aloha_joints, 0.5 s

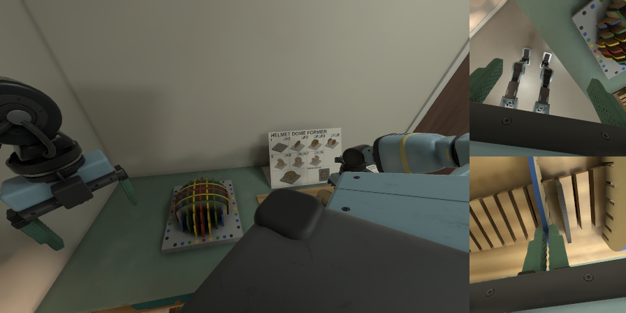R joints 79 126 -101 104 98 -55 13, 88 -679 116, -1 0 -100, -63 -78 1, 5. L joints 115 6 -78 86 -81 104 -98, 431 -31 358, 0 0 -100, 0 -100 0, 110. Torso joints 483. Base. Head -49 34. Camera 116 -67 624, 54 -62 -56, -75 -66 0
[2.012, 0.109, -1.355, 1.503, -1.414, 1.813, -1.710, 1.00, 1.385, 2.202, -1.767, 1.814, 1.718, -0.966, 0.219, 0.05, 0.483, 0.000, 0.000, 0.000, -0.851, 0.600]

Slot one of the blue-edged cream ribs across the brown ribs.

[2.014, 0.110, -1.354, 1.503, -1.414, 1.814, -1.710, 1.00, 1.352, 2.317, -1.536, 1.861, 1.803, -1.170, 0.182, 0.00, 0.483, 0.000, 0.000, 0.000, -0.851, 0.601]
